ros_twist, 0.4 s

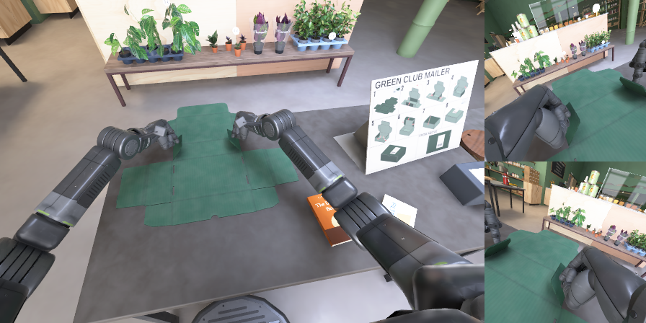R 645 -88 62, 17 41 -90, 97 10 22, 0, tips 21 44 80, 17 47 124, 7 43 74, -10 40 66, -22 39 60. L 645 114 64, 18 -40 -90, -97 9 -23, 0, tips 21 -44 80, 17 -52 126, 6 -44 74, -10 -40 67, -22 -39 60. Base. Head -10 48. Camera 91 -13 596, 63 -12 -77, -17 -98 1

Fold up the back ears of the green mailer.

right_twist: {linear: {x: 0.000, y: 0.057, z: -0.098}, angular: {x: 0.12, y: 0.00, z: 0.00}}
right_gripper: {position: 0.000}
right_thumb: {thumb_x: 0.000, thumb_y: 0.000, thumb_z: 0.000}
right_index: {index_x: -0.002, index_y: -0.001, index_z: -0.002}
right_middle: {middle_x: 0.000, middle_y: 0.000, middle_z: 0.000}
right_ring: {ring_x: 0.000, ring_y: 0.000, ring_z: 0.000}
right_little: {little_x: 0.000, little_y: 0.000, little_z: 0.000}
left_twist: {linear: {x: 0.001, y: -0.056, z: -0.099}, angular: {x: -0.15, y: 0.00, z: 0.00}}
left_gripper: {position: 0.000}
left_thumb: {thumb_x: 0.000, thumb_y: 0.000, thumb_z: 0.000}
left_index: {index_x: 0.000, index_y: 0.006, index_z: -0.002}
left_middle: {middle_x: 0.000, middle_y: 0.000, middle_z: 0.000}
left_ring: {ring_x: 0.000, ring_y: 0.000, ring_z: 0.000}
left_little: {little_x: 0.000, little_y: 0.000, little_z: 0.000}
cmd_vel: {linear: {x: 0.000, y: 0.000}, angular: {z: 0.000}}
head: {pan: 0.00, tilt: 0.00}
